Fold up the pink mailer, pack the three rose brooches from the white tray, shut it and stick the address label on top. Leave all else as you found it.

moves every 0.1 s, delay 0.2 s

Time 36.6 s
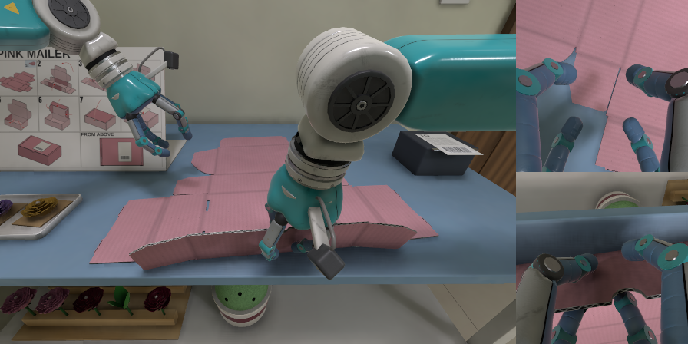C532 R509558304489598516430481569013t500487623i530500623m500513624r487500624e587502290 L457539349553584510578456456054t500533623i535500623m500466623r465500623e389491283 E500532

R503487499500500504500t500500499m500494499r501500499 L487500502509513491500m500498500
R504482499500500505500t500508496i489500497m500489494r512500493 L494500500m500499500
R504481499500500506500t500517489i475500490m500477483r526500482 L498499499501502499500
R504482499500500506500t500526481i465500480m500468470r535500469
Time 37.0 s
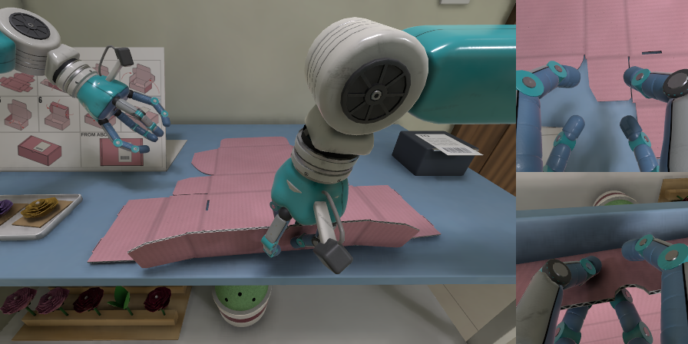C532 R510556304486598516431479569005t500490624i530500623m500508624r491500625e590500290 L448538352571570507553454429051t500532623i532500623m500468623r468500623e386497279 E500532

R503486499500500504500t500525481m500468469r534500469
R501492499i484500490
Rt500523482m500469470
hold
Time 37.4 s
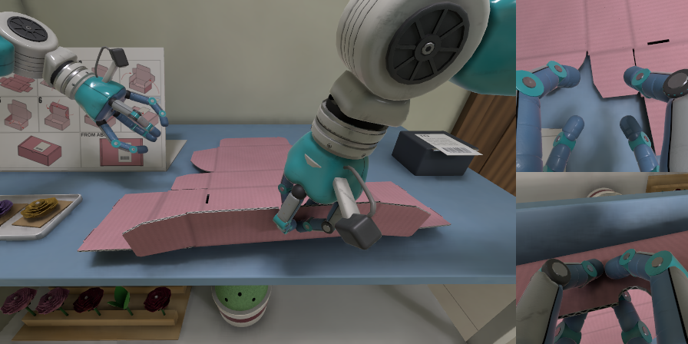C532 R511549304478596516433474569000t500492622i513500617m500505622r493500623e595498289 L447538352572569506551454427051t500532623i532500623m500468623r468500623e386497279 E500532

hold
R500493499
R500488499 L500499499
R500486500
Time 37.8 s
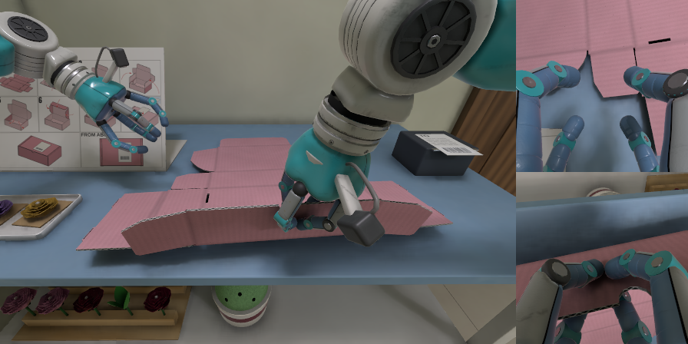C532 R511548304478596516433474569000t500492622i513500617m500505622r493500623e595498289 L447538352572569506551454427051t500532623i532500623m500468623r468500623e386497279 E500532

R500487499
R500491499
Rt500522483i485500491m499468469
Rm499468469
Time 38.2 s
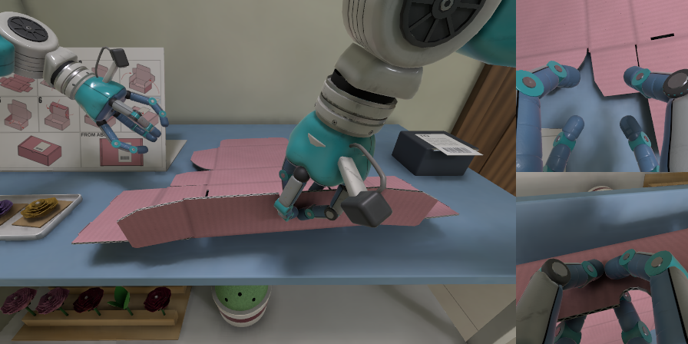C532 R511544304478596516433474569000t500492622i513500617m500505622r494500623e595496290 L447538352572569506551454427051t500532623i532500623m500468623r468500623e386497279 E500532

Rm499468469
Rt499522483m499468469 L500500499
Ri485500492m498468469 L501505498500499498500
Rm498468469r534500469 L501513497500498497500
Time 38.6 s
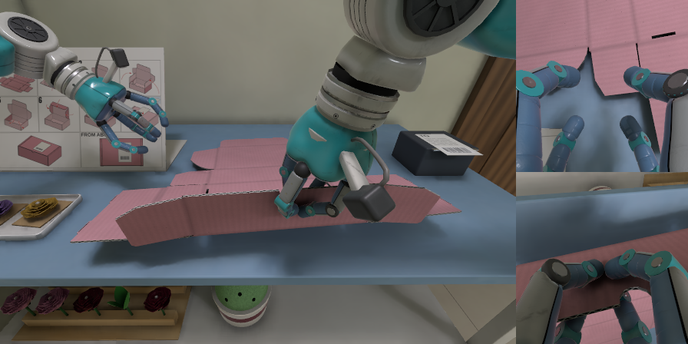C532 R511543304478596516433474569000t500492622i513500617m500505622r494500623e595495290 L447538352572569506551454427051t500532623i532500623m500468623r468500623e386497279 E500532

Rt499522484m498468469 L502522496500496495500
Rt499522484m498468469 L503528496500495493500
Rt499522484m498468469 L504533495500495493500
Rt499522483m498468468 L506535495500495493500
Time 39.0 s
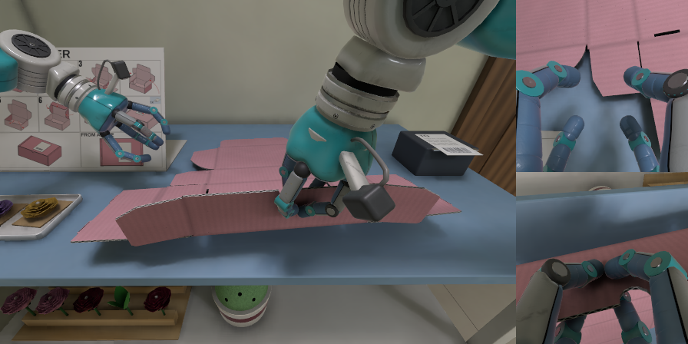C532 R511543304478596516433474569000t500492622i512500617m500505622r494500623e595495290 L448544351574566508551452429051t500532623i532500623m500468623r468500623e386501277 E500532

Rt499522483m498468468 L511531497
Rt499522483m498468468r534500468 L514523500500499498500
Rt499522484i486500492m497468468 L517513501
Rt499522484m497468468 L518505501
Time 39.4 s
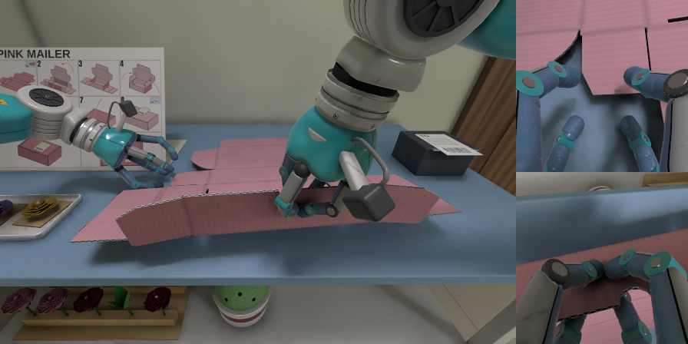C532 R511543304478596516433474569000t500492622i512500617m500505622r494500623e595495290 L451558350580559513551446432051t500532623i532500623m500468623r468500623e391511274 E500532

Rt499522484m497468468 L516500501
R501500499t499522484m497468468 L515499500t500497500i497500500m500503500r501500501
R500506499499500499500t499522484m497468468 L513498499501499502500t500493498i491500498m500509498r508500498
R500513498498500497500t499522484m497467468 L511496499502499505500t500485495i480500493m500520493r519500493
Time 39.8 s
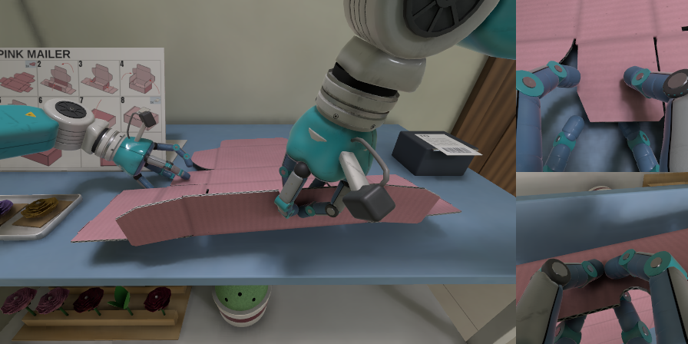C532 R511543304478596516433474569000t500492622i512500617m500505622r494500623e595495290 L458562351580558513550446433051t500532623i532500623m500468623r470500622e396513276 E500532

R500516497497500496500t499522484m497467467 L509492499502499507500t500478491i470500486m500530486r529500486
R500517497497500496500t499522484m497467467 L509490500502498509500t500480491i473500486m500527486r527500486
R500517497497500496500t499522484i487500493m497467467 L510489500502498513500t500487495i483500492m500518491r517500492
R500517497497500496500t499522484m497467467 L511490501502498518500t500500501i494500499m500505499r504500500
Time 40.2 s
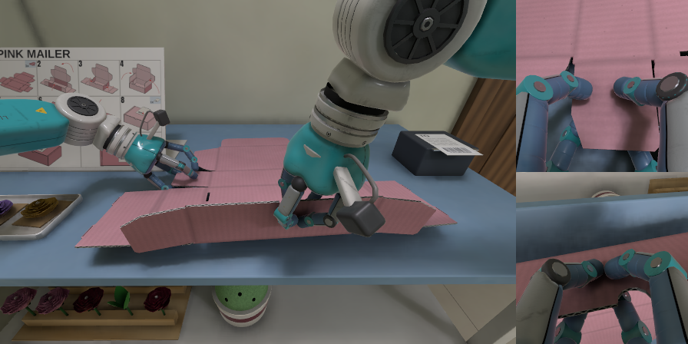C532 R511548303481597513432478570000t500492622i512500617m500505622r494500623e594497290 L463561351576563515554450432020t500518619i515500617m500485618r486500617e395511277 E500532

R500517498497500496500t498522484m497467467 L513490501501497523500t500505504i500500502m500498503r497500504
R500516498497500496500t498522484m497467467 L515490501501496526500t500504502i498500499m500499501r499500501e517474522
R500509498t498522484i488500494m497467467 L516492501501496530500t500498499i494500496m500506497r505500497e528474524
Rt498522484m497467467 L515494500501496531500t500493496i490500493m500510493r511500493
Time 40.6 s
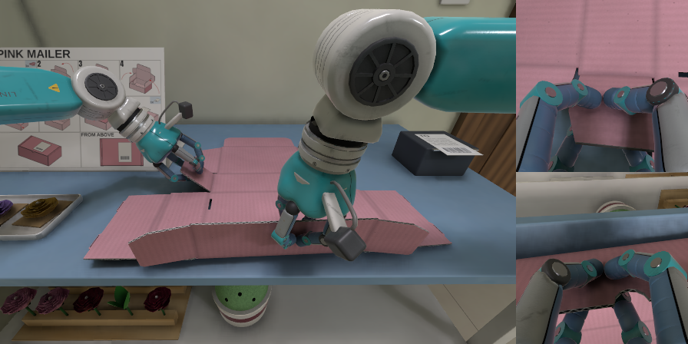C532 R511556303487599509431485570000t500492622i512500617m500505622r494500623e590501290 L467558351557580519567467433008t500512617i510500617m500490617r491500616e396502283 E500532

Rt498522483m497467466r533500469 L513495501501496529500t500488493i482500488m500517488r518500488
Rt498522483m497467466 L510497501500497525500t500490494i482500487m500517488r518500488
Rt498522484i489500494m497467466 L505497500500498518500i481500486r518500487
Rt498522484m496467466 L502497500500498512500t500494496m500517488
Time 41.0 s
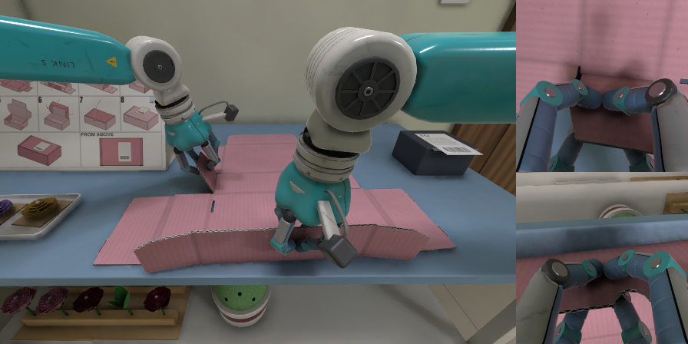C532 R511558303489599508430487571000t500492622i512500617m500505622r494500622e589501290 L473557351517596522578500437004t500509616i510500617m500492616r492500616e410492293 E500532

Rt498522484m496467466 L498498500499498506500
Rt498522484m496467466 L497498500
R501502498t498522484m496467466
Rt498522484m496467466
